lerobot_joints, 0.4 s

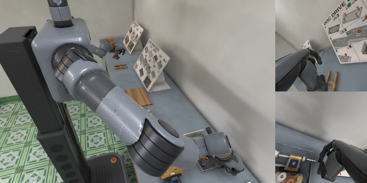R joints 45 72 -85 87 36 -33 87, 594 -415 36, -6 7 -100, 92 -39 -8, 0, tips 17 38 107, 24 51 109, 6 44 66, -13 41 59. L joints -55 68 12 112 -12 -36 97, 359 620 150, 20 28 -94, -74 -59 -33, 20, tips 17 -21 108, 26 -71 109, 6 -44 74, -13 -40 66. Torso joints 769. Base. Camera 132 -642 714, 23 77 -60, 96 -29 0
{"right_j1.pos": 45.2, "right_j2.pos": 72.0, "right_j3.pos": -85.5, "right_j4.pos": 86.9, "right_j5.pos": 35.7, "right_j6.pos": -33.1, "right_j7.pos": 87.3, "right_grip.pos": 0, "right_thumb_x.pos": 17.0, "right_thumb_y.pos": 38.2, "right_thumb_z.pos": 107.3, "right_index_x.pos": 24.3, "right_index_y.pos": 51.2, "right_index_z.pos": 109.3, "right_middle_x.pos": 5.6, "right_middle_y.pos": 44.0, "right_middle_z.pos": 66.4, "right_ring_x.pos": -13.4, "right_ring_y.pos": 41.3, "right_ring_z.pos": 59.1, "left_j1.pos": -55.4, "left_j2.pos": 68.0, "left_j3.pos": 12.1, "left_j4.pos": 111.6, "left_j5.pos": -12.0, "left_j6.pos": -36.3, "left_j7.pos": 96.8, "left_grip.pos": 21, "left_thumb_x.pos": 17.4, "left_thumb_y.pos": -21.5, "left_thumb_z.pos": 107.6, "left_index_x.pos": 26.2, "left_index_y.pos": -71.5, "left_index_z.pos": 108.6, "left_middle_x.pos": 5.6, "left_middle_y.pos": -43.8, "left_middle_z.pos": 74.4, "left_ring_x.pos": -13.1, "left_ring_y.pos": -40.4, "left_ring_z.pos": 66.3, "t1.pos": 769.3, "forward.pos": 0.0, "left.pos": 0.0, "turn_left.pos": 0.0}

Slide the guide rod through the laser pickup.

{"right_j1.pos": 45.5, "right_j2.pos": 71.5, "right_j3.pos": -85.5, "right_j4.pos": 87.0, "right_j5.pos": 35.7, "right_j6.pos": -34.6, "right_j7.pos": 87.6, "right_grip.pos": 0, "right_thumb_x.pos": 18.1, "right_thumb_y.pos": 41.3, "right_thumb_z.pos": 106.0, "right_index_x.pos": 24.3, "right_index_y.pos": 47.5, "right_index_z.pos": 107.0, "right_middle_x.pos": 5.6, "right_middle_y.pos": 44.0, "right_middle_z.pos": 66.3, "right_ring_x.pos": -13.2, "right_ring_y.pos": 41.4, "right_ring_z.pos": 59.0, "left_j1.pos": -55.4, "left_j2.pos": 68.0, "left_j3.pos": 12.1, "left_j4.pos": 111.6, "left_j5.pos": -12.0, "left_j6.pos": -36.3, "left_j7.pos": 96.8, "left_grip.pos": 21, "left_thumb_x.pos": 17.5, "left_thumb_y.pos": -21.5, "left_thumb_z.pos": 107.6, "left_index_x.pos": 26.2, "left_index_y.pos": -71.5, "left_index_z.pos": 108.5, "left_middle_x.pos": 5.6, "left_middle_y.pos": -43.8, "left_middle_z.pos": 74.5, "left_ring_x.pos": -13.4, "left_ring_y.pos": -40.8, "left_ring_z.pos": 66.1, "t1.pos": 769.3, "forward.pos": 0.1, "left.pos": 0.0, "turn_left.pos": 0.0}
